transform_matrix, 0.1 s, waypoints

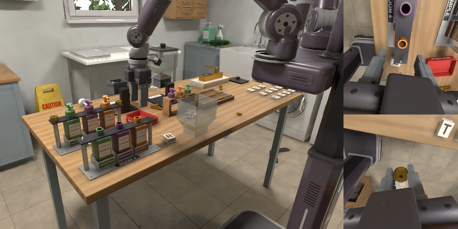R 244 -399 199, 0 0 -100, 36 -93 0, 27. L 379 490 210, 1 1 -100, 99 -12 1, 58. Base. Camera -303 965 521, 67 -63 -40, -67 -74 3
right matrix: 0.935 0.356 0.002 0.244 0.356 -0.935 0.003 -0.399 0.003 -0.002 -1.000 0.199; gripper: 0.027
left matrix: 0.117 0.993 0.010 0.379 0.993 -0.117 0.010 0.490 0.012 0.009 -1.000 0.210; gripper: 0.058
base: 0.000 0.000 0.000

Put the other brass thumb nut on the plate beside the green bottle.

right matrix: 0.935 0.356 0.003 0.244 0.356 -0.935 0.003 -0.399 0.004 -0.002 -1.000 0.199; gripper: 0.021
left matrix: 0.211 0.977 0.010 0.373 0.977 -0.211 -0.003 0.423 -0.001 0.011 -1.000 0.212
